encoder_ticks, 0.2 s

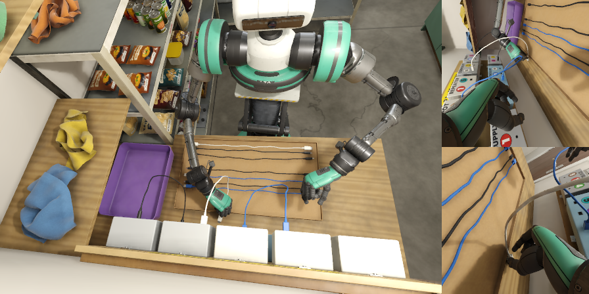R joints 33 27 -31 89 54 -60 -67, 570 -115 35, 46 -8 -89, 15 99 -1, 5, tips 15 32 124, 15 61 125, 6 43 74, -10 40 66, -21 39 59. L joints 21 62 -14 124 71 -53 -61, 504 212 214, 71 8 -70, -11 99 0, 16, tips 15 -25 124, 15 -68 125, 7 -43 74, -10 -40 66, -21 -39 60. Torso joints 297. Base. Camera 699 50 1034, -38 -21 -90, -20 97 -14
2418,2351,1700,3063,2667,1362,1288,5,15,32,124,15,61,125,6,43,74,-10,40,66,-21,39,59,2287,2748,1888,3459,2857,1450,1350,16,15,-25,124,15,-68,125,7,-43,74,-10,-40,66,-21,-39,60,297,0,0,2048

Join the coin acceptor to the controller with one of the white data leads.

2415,2349,1698,3054,2666,1370,1280,2,15,35,124,15,59,125,6,43,75,-10,40,66,-22,39,60,2287,2748,1888,3459,2857,1450,1350,16,15,-25,124,15,-68,125,6,-43,74,-10,-40,66,-21,-40,59,297,0,0,2048
